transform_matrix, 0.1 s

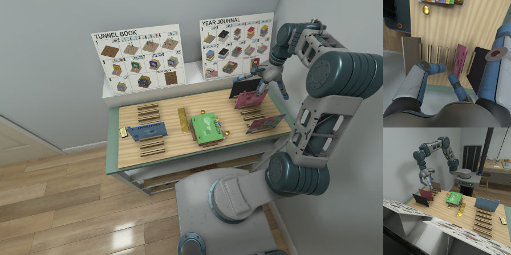R 490 -262 197, 1 6 -100, 84 -54 -3, 16, tips 0 -17 157, 124 0 138, 0 17 157, -124 0 138. Base. Head -10 58. Camera 8 151 738, 52 -9 -85, -17 -99 0
matrix: 0.545 0.838 0.011 0.490 0.836 -0.545 0.064 -0.262 0.060 -0.026 -0.998 0.197; gripper: 0.016; thumb: 0.000 -0.017 0.157; index: 0.124 0.000 0.138; middle: 0.000 0.017 0.157; ring: -0.124 0.000 0.138
base: 0.000 0.000 0.000
head: -0.173 1.013

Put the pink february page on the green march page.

matrix: 0.343 0.939 -0.006 0.511 0.938 -0.342 0.062 -0.302 0.056 -0.027 -0.998 0.199; thumb: 0.000 -0.018 0.157; middle: 0.000 0.018 0.157; ring: -0.124 0.000 0.139
